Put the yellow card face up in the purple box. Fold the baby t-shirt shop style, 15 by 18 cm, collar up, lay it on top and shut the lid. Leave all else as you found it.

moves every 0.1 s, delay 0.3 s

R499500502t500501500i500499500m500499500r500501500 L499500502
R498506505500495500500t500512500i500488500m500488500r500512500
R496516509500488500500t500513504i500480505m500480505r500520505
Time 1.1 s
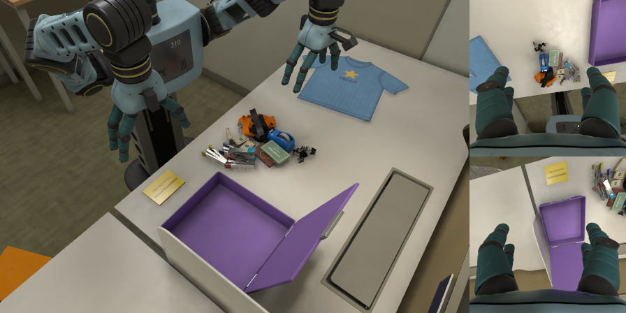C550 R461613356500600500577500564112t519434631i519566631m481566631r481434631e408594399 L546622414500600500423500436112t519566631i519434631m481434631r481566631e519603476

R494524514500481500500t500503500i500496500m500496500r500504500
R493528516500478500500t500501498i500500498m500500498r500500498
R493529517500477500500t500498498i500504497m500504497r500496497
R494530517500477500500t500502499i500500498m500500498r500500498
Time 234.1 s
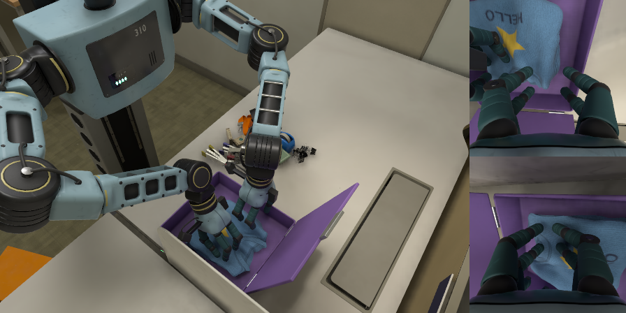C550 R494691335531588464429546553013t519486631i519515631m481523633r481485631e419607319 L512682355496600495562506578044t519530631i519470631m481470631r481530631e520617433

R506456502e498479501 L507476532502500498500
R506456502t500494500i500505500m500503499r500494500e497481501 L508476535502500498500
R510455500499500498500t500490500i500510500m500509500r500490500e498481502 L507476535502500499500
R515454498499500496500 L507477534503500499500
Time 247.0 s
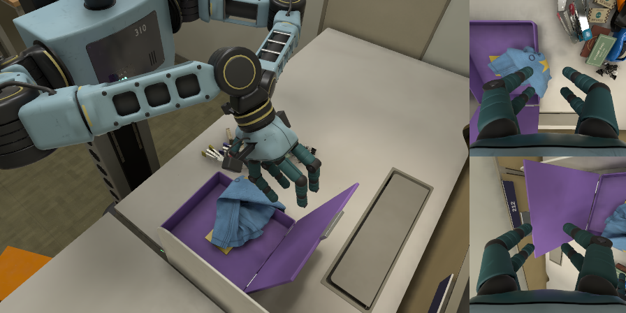C550 R524617327544582463436557551045t519469631i519531631m481530631r481470631e426580328 L511662384500600500563500578043t519529631i519471631m481471631r481530631e533607458

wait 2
R493505503501498502500t500501500i500498500m500498500r500501500 L501500499500508500500t500501500i500499500m500499500r500501500
R488511505502497504500t500509498i500486497m500486497r500513498 L503499497500516500500
R483515507503496506500t500504500i500496500m500496500r500504500 L505499496500523500500
R482517508503496507500t500511497i500483495m500483495r500516496 L506499495500525499500
R482517508503496507500t500499501i500503501m500503501r500498501 L506499496500525499500
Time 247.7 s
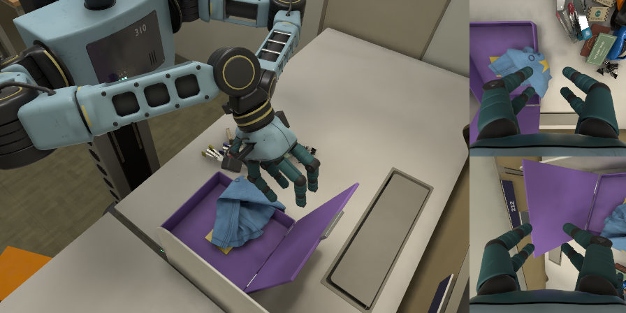C550 R523618327544582464435557551043t519470631i519530631m481529631r481470631e425580328 L512662384500600500566500575043t519530631i519470631m481470631r481530631e533608458

R483517508503495507500 L506499496500525500500
R483516508503495507500 L506498496500524500500
R482516507503495507500 L506498496500524500500
R482517508503496508500 L506499496500525499500
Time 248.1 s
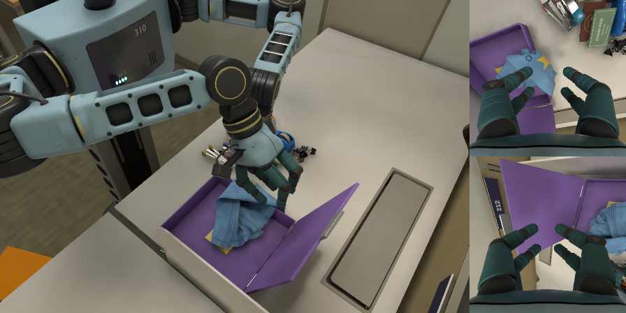C550 R517624330539587469429550549027t519477630i519520630m481520630r481479630e423582326 L514662382500600500585500553044t519530631i519470631m481470631r481530631e533607457

R482517508504496508500 L505499496500525500500
R483517508504496507500 L505499496500525500500
R483517508503495507500 L506499496499524500500
R483516507503495507500 L506499496499524499500
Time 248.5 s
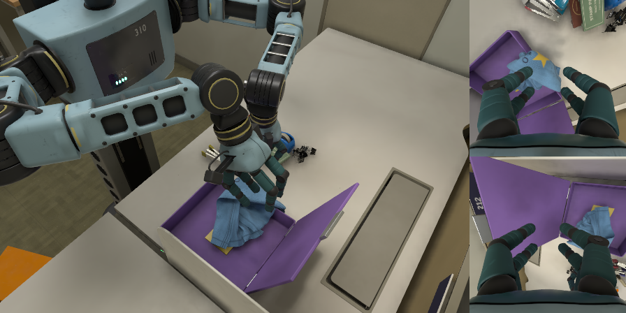C550 R511630332533591474422542547035t519474631i519526631m481526631r481475631e420584324 L516662381500600500597500526044t519530631i519470631m481470631r481530631e533607455

R482517508503495507500 L506499496500525499500
R482517508503496507500 L505498496500525499500
R483517507503496507500 L506498496500525500500
R487517507503496506500 L506499496500524500500
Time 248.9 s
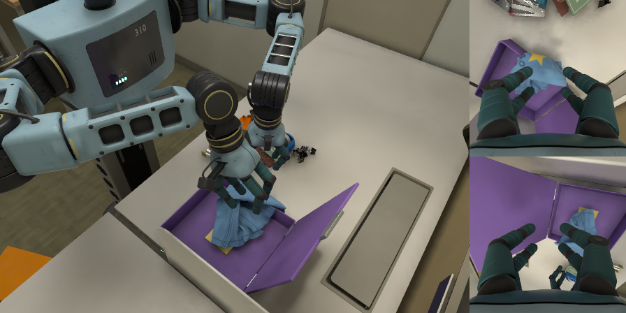C550 R506636335527594479416533544035t519474631i519526631m481526631r481475631e418586322 L518662379500600500600500497044t519530631i519470631m481470631r481530631e532607455

R490519507503496505500 L506499496500524500500
R493520506503496505500 L504501495500525500500
R494520506502496504500 L503503494500525500500
R494519506502495504500 L501505494500525500500
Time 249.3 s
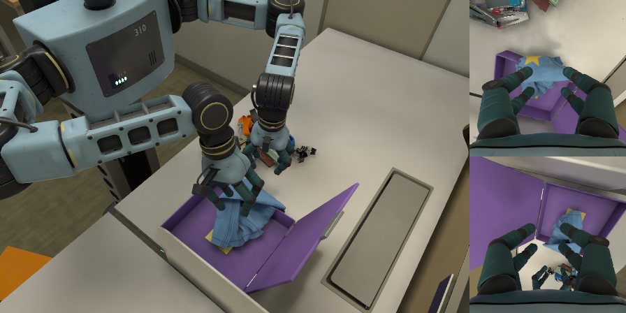C550 R501642337520597484412525540036t519474631i519526631m481526631r481475631e417588321 L521661377500600500595500468044t519530631i519470631m481470631r481530631e532607453

R494519506502495504500 L501505494499525499500
R494519506502496504500 L500505494499524499500
R494520506503496504500 L501505494500524500500
R494520506503496503500 L501505494500524500500
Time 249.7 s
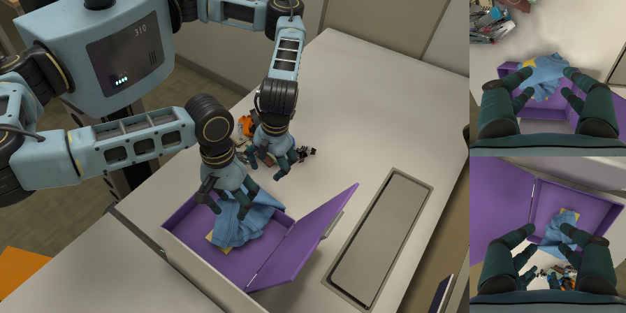C550 R499649339516598488409520536036t519474631i519526631m481526631r481475631e417591320 L522663375500600501581501441044t519530631i519470631m481470631r481530631e531607451

R494520506502496503500e503506500 L501505494500525500500
R494520506502496503500 L501505494499525500500
R494519506502496504500 L501505494500525500500
R494519506502496504500 L501505494500525500500
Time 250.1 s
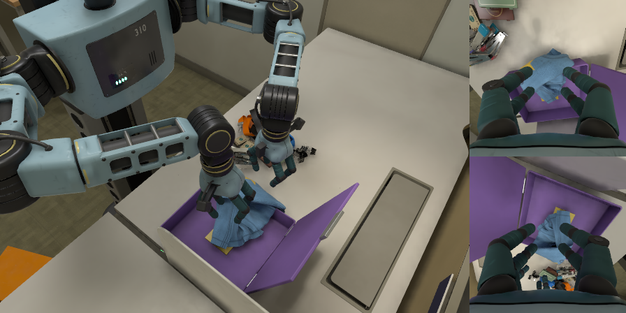C550 R497656341512599491406514532036t519474631i519526631m481526631r481475631e418594320 L522665373500600500560500420044t519530631i519470631m481470631r481530631e530608449

R494519506502496504500 L501505493500525499500
R494520506502496504500 L501505494499524499500
R494520506503495504500 L501505494499524500500
R494520506503496504500 L501505494500524500500
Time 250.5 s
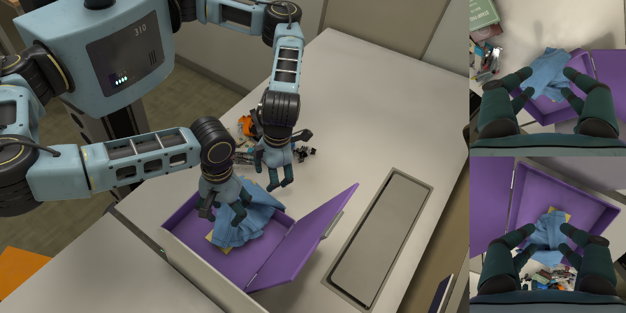C550 R495663343508600494404509528036t519474631i519526631m481526631r481475631e419596320 L523666370500600501534501406044t519530631i519470631m481470631r481530631e529609447

R494519506502496503500 L501505494500525500500
R493520506502496503500 L501505494500525500500
R494518505502496503500 L500505494500524500500
R496513504 L500503496499516500500
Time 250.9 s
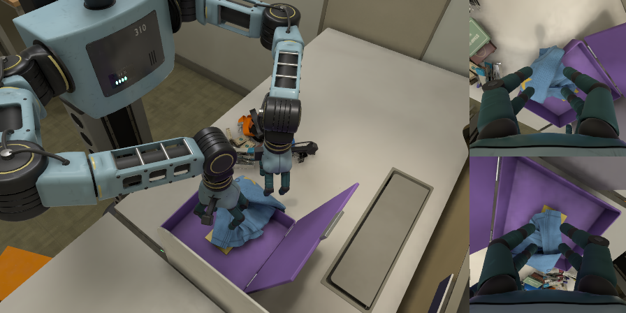C550 R493670345504600498403504523036t519474631i519526631m481526631r481475631e420600320 L523668368500600500506500400044t519530631i519470631m481470631r481530631e528610444

R498506503501498501500 L500501499499508500500
hold
hold
hold
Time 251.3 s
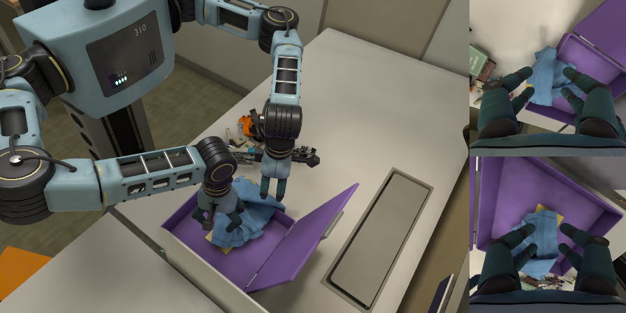C550 R491676346500600500402500520036t519474631i519526631m481526631r481475631e421603320 L524670366500600500481500402044t519530631i519470631m481470631r481530631e527610442

hold
R501509503500498500500t500504499i500495499m500495499r500505499 L500508500500501499500
R502519506500497500500t500511497i500484495m500484495r500516495 L501516500
R503526508500495500500t500505499i500492498m500492498r500508498 L502523500500502500500
R504528508500495500500t500498501i500502501m500502501r500497501 L502524500500502500500
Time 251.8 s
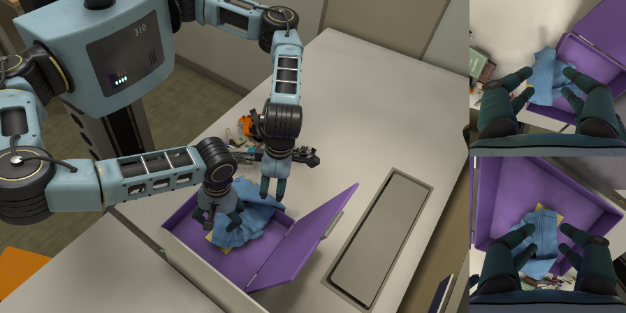C550 R491676346500600500402500519035t519474631i519526631m481526631r481475631e421603320 L524670366500600500480500402044t519530631i519470631m481470631r481530631e527610442

R503524506500496500500 L501521500
R501520504t500497501i500506502m500506502r500494502 L500516501
R499516502 L500513501
R499515501 L500511501
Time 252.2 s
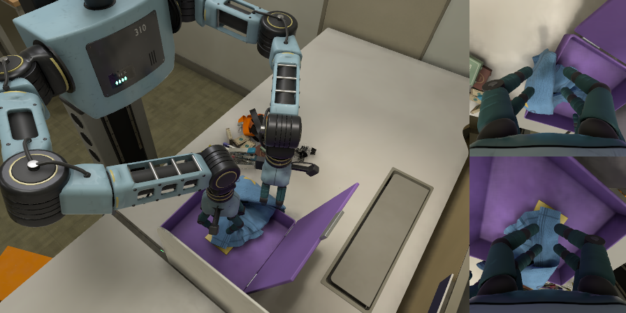C550 R493685349500600500401500513024t519479631i519519630m481519630r481481630e424607322 L525678365500600500478500403044t519530631i519470631m481470631r481530631e526613442

R499515500 L500511501
R499515501 L499511501
R499510501 L499508501
R499505501 L499504501
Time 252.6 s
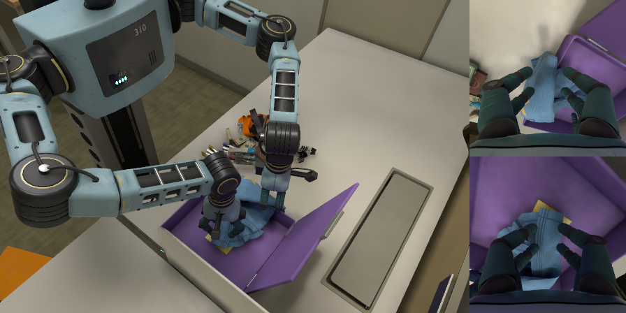C550 R493691349500600500401500512029t519477631i519523631m481523631r481477631e425610323 L525682365500600500477500403044t519530631i519470631m481470631r481530631e526616441

hold
hold
hold
hold
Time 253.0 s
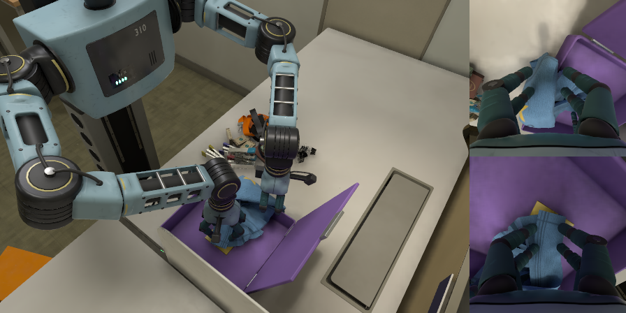C550 R493695349500600500401500512030t519477631i519523631m481523631r481477631e426612323 L525685365500600500477500403044t519530631i519470631m481470631r481530631e525617441

R500500501
R500501501
R499502501
hold
R499501500
R500501500
hold
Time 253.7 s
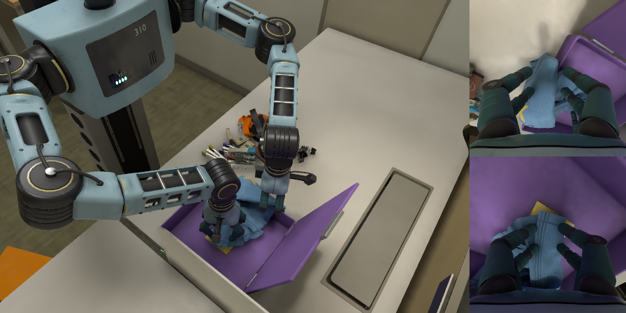C550 R493695349500600500401500512030t519477631i519523631m481523631r481477631e426612323 L525685365500600500477500403044t519530631i519470631m481470631r481530631e525617441

R499501501
hold
hold
hold
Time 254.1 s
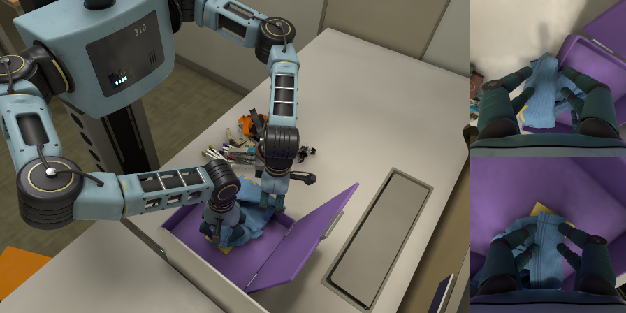C550 R493696349500600500401500512030t519477631i519523631m481523631r481477631e426612323 L525685365500600500477500403044t519530631i519470631m481470631r481530631e525617441

R500500501
hold
Rr500499500
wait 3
R499501501
R499502501
R499503501
R499504500499500500500
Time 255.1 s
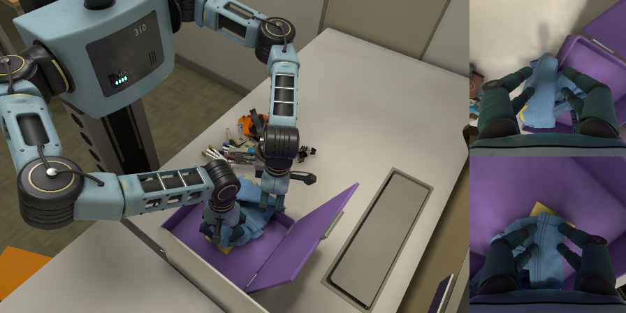C550 R493696349500600500401500512030t519477631i519523631m481523631r481477631e426613323 L525685365500600500477500403044t519530631i519470631m481470631r481530631e525617441

R499504500
R499505501
R499505501
R499499500
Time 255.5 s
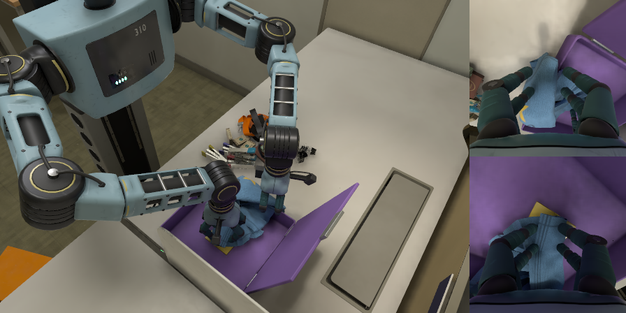C550 R493697349500600500401500512030t519477631i519523631m481523631r481477631e426613324 L525685365500600500477500403044t519530631i519470631m481470631r481530631e525617441

hold
Rr500500501
hold
R499500501
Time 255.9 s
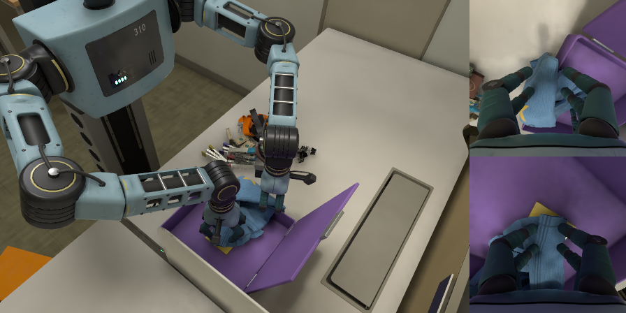C550 R493697349500600500401500512029t519477631i519523631m481523631r481477631e427613324 L525685365500600500477500403044t519530631i519470631m481470631r481530631e525617441

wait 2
Ri500501500
R499501501
hold
Rt500504499i500494499m500494499r500506498
Rt500512496i500481494m500481494r500520493
Rt500520492i500470487m500470487r500531486
R500501500t500518493i500474487m500474487r500526487
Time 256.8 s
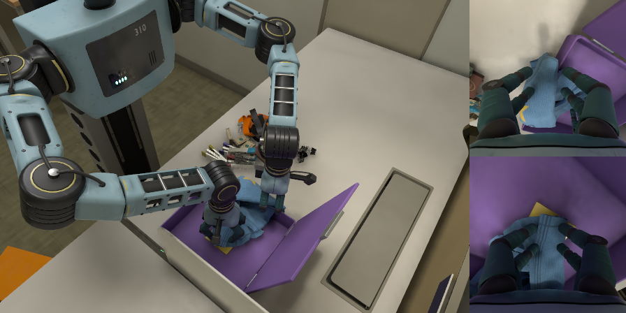C550 R493697349500600500401500512030t519477631i519523631m481523631r481477631e426613324 L525685365500600500477500403044t519530631i519470631m481470631r481530631e525617441

Rt500508498i500489496m500487495r500513495
R499501501t500503500i500496499m500493498r500507498
R499502501t500501501i500499501m500496500r500504500
Rt500500501i500500501m500498500r500502500
Rt500499501i500502501m500499500r500501500
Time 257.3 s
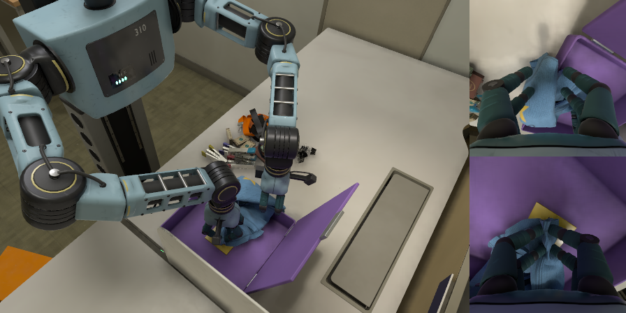C550 R493698349500600500401500512002t519489628i519507627m481510628r481491627e427613324 L525685365500600500477500403044t519530631i519470631m481470631r481530631e525617441

Rt500499501i500502502m500500501r500500501
Rt500499501i500502502m500501501r500500501
Rt500497501i500504502m500503501r500497501
Rt500495502i500507502m500506502r500494502
Rt500494502i500508502m500506502r500493502
Rt500494502i500508502m500506502r500493502
Ri500507501m500506501r500493501
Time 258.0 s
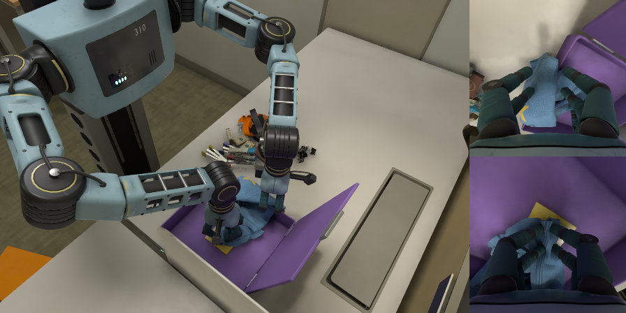C550 R493698349500600500401500512006t519488630i519510629m481512630r481489629e427613324 L525685365500600500477500403044t519530631i519470631m481470631r481530631e525617441

R499502500t500495501i500507501m500506501r500494501
Rt500495501r500494501
R499501500t500502499i500497499m500496499r500503499
Rt500512496i500482494m500482493r500517494
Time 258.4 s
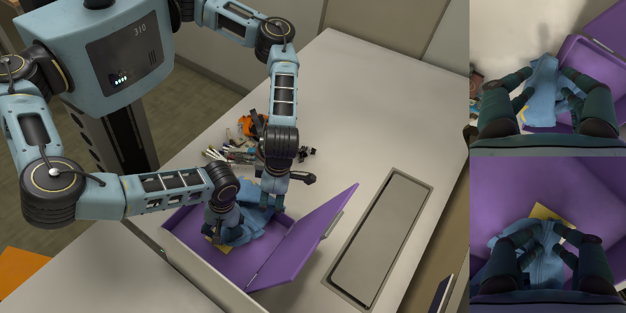C550 R493698349500600500401500512016t519484631i519516631m481516631r481484630e427613324 L525685365500600500477500403044t519530631i519470631m481470631r481530631e525617441

Rt500522490i500468484m500468483r500531484
Rt500525486i500464476m500464476r500535477
R499500501t500517491i500474484m500474484r500527484
R499501501t500511495i500482491m500482491r500519491
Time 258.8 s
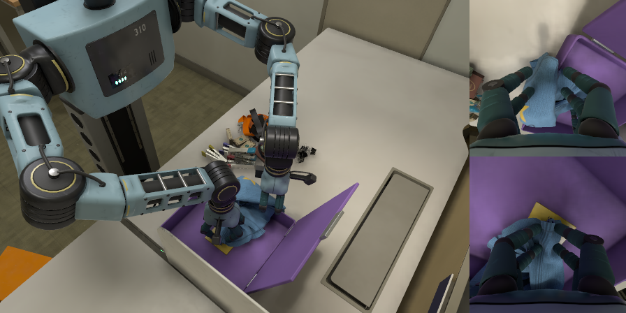C550 R493698349500600500401500512012t519486630i519514630m481513630r481486629e427613324 L525685365500600500477500403044t519530631i519470631m481470631r481530631e525617441

Rt500507498i500488495m500487495r500513495
Rt500505499i500492497m500491497r500509497
Rt500503500i500495499m500494498r500506498
Rt500502500i500497499m500496499r500504499
Rt500505499i500491497m500491497r500509497
Rt500509496i500486493m500485493r500515493
Rt500516492i500476487m500476486r500524487
Rt500524485i500465475m500465474r500535475
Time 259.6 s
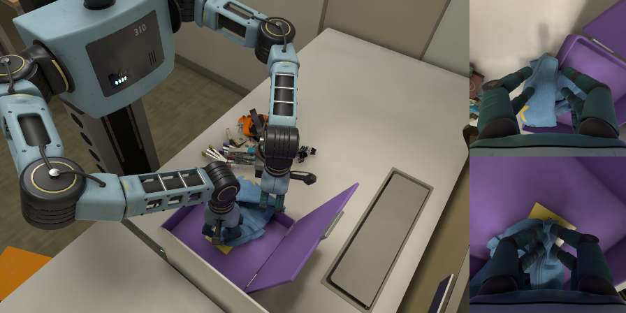C550 R493698349500600500401500512002t519491629i519509629m481509629r481490629e427614324 L525685365500600500477500403044t519530631i519470631m481470631r481530631e525617441

Rt500525484i500464473m500464472r500536473
Rr500536472
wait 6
Lt500495500i500504500m500505500r500495500
hold
Lt500495500i500504500
Lt500495500i500504500m500505500r500496500
Lt500495500i500504500m500505500r500496500
Lt500495500i500504500m500505500r500496500
Lt500495500i500504500m500505500r500496500
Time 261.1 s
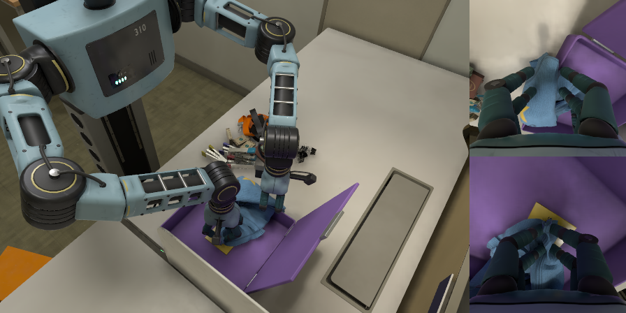C550 R493698349500600500401500512002t519491629i519509629m481508629r481491629e427614324 L525685365500600500477500403036t519526631i519473631m481474631r481526631e525617441

Lt500495500i500504500m500505500r500496500
Lt500495500i500504500m500505500r500496500
Lt500495500i500504500m500505500r500496500
Lt500495500i500504500m500505500r500496500
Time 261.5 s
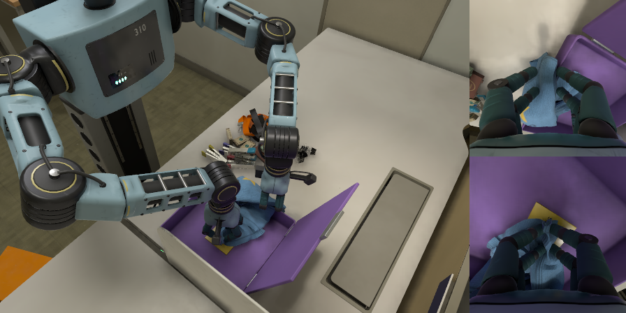C550 R493698349500600500401500512002t519491629i519509629m481508629r481491629e427614324 L525685365500600500477500403026t519519631i519478631m481479631r481522631e525617441

Lt500495500i500504500m500505500r500496500
Lt500495500i500504500m500505500r500496500
Lt500495500i500504500m500506500r500496500
Lt500495500i500504500m500506499r500496500
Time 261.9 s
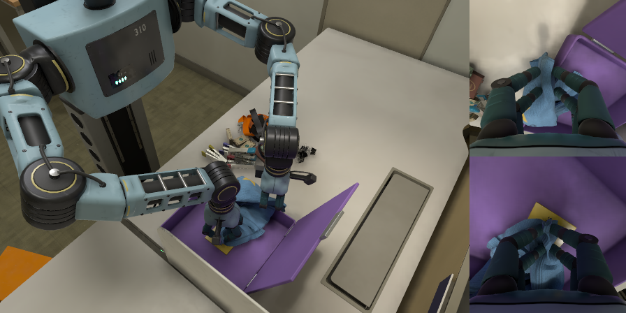C550 R493698349500600500401500512002t519491629i519509629m481508629r481491629e427614324 L525685365500600500477500403015t519513631i519482631m481484631r481517631e525617441

Lt500495500i500499500m500507499r500501500
Lt500495500m500507499
Lt500495500i500498500m500507499
Lt500495498i500508498m500510496r500492498
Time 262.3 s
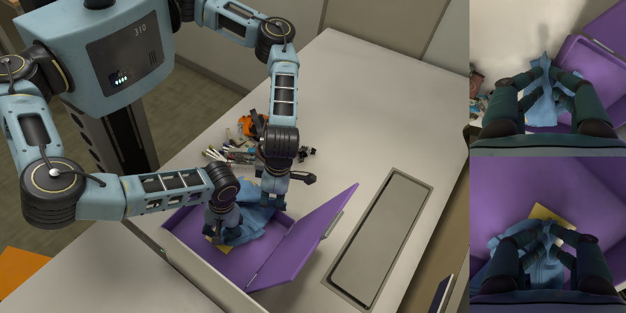C550 R493698349500600500401500512002t519491629i519509629m481508629r481491629e427614324 L525685365500600500477500403005t519507631i519486631m481487632r481514631e525617441

Lt500485491i500527488m500527485r500474488
Lt500476482i500540474m500540470r500461474
Lt500473479i500543468m500543465r500461470
hold
